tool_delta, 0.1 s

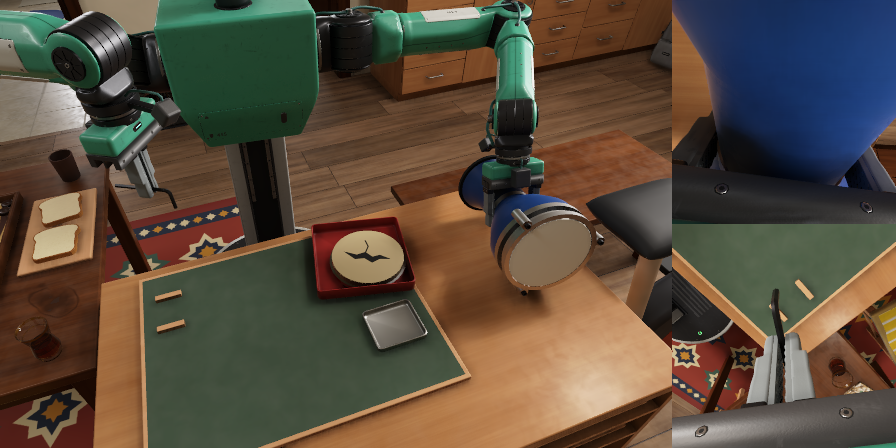R -301 416 546, 0 100 1, -24 1 -97, 4. L 345 662 724, 6 92 -38, 99 0 15, 82. Base. Camera 753, -3 68 74, 100 4 0

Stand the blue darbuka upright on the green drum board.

R497503494500500487496 L492497487503489503490 B500500500
